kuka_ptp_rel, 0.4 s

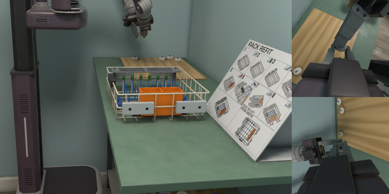R joints -8 4 82 63 82 47 -67, 437 26 198, 17 75 -64, 19 -66 -73, 20. L joints 2 7 71 79 79 43 -147, 425 52 178, 19 -67 -72, -97 -26 -1, 34. Torso joints 875. Base. Camera 95 -1830 459, 19 93 -31, 98 -18 4

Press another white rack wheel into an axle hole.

R: PTP_REL {A1 2.95, A2 -1.99, A3 -1.28, A4 2.13, A5 -3.48, A6 1.55, A7 1.25}
L: PTP_REL {A1 -1.94, A2 -0.73, A3 -1.11, A4 1.58, A5 -1.49, A6 -2.66, A7 2.75}
L: GRIP(24.4)
